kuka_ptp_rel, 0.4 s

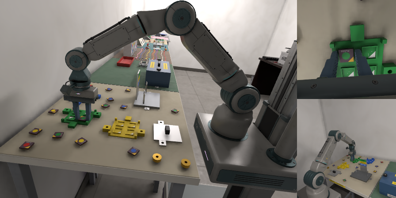R joints -4 44 6 78 -3 58 -80, 661 87 21, 0 2 -100, 100 0 0, 32. Torso joints 456. Camera 402 645 393, 2 -90 -43, -99 -7 10

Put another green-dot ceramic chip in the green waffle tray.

PTP_REL {A1 -2.09, A2 0.92, A3 0.97, A4 -5.94, A5 -0.72, A6 5.15, A7 -0.30}
GRIP(38.2)
